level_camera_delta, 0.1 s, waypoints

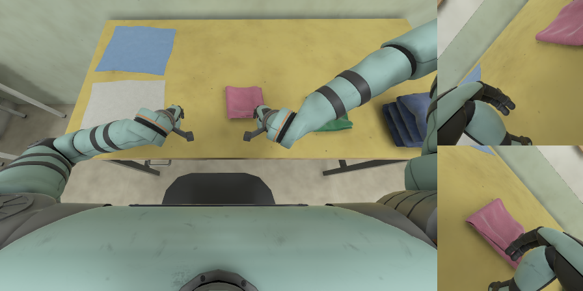R 134 466 239, 0 100 2, 0 -2 100, 44, tips 13 11 104, 18 68 105, 4 68 105. L -138 466 240, -1 100 2, 0 2 -100, 45, tips 12 -10 105, 18 -68 105, 3 -68 105. Base. Head 0 63. Camera 1324, 0 95 32, 100 0 0

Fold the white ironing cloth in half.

R497500500500500500501t500500500i500501500m500501500 L497500500500501499499t500500500i499500500m500499500 B492651500 E500499
